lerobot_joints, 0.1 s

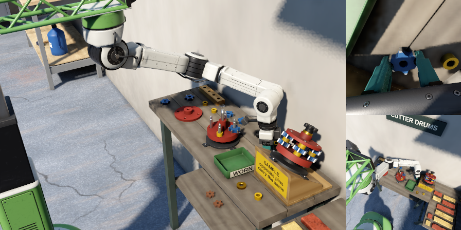R joints -9 66 90 69 -66 -77 -15, 813 -295 15, 6 -6 -100, 73 69 0, 44. Torso joints 513. Base. Camera -23 -1310 990, 34 78 -52, 90 -44 -7
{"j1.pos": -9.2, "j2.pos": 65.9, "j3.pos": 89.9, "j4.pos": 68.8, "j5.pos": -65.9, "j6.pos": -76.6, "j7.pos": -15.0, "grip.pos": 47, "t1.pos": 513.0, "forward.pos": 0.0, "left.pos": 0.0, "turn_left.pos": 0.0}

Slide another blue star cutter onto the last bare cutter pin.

{"j1.pos": -9.8, "j2.pos": 66.9, "j3.pos": 89.3, "j4.pos": 70.7, "j5.pos": -66.4, "j6.pos": -78.2, "j7.pos": -15.9, "grip.pos": 35, "t1.pos": 513.1, "forward.pos": 0.1, "left.pos": 0.0, "turn_left.pos": 0.0}
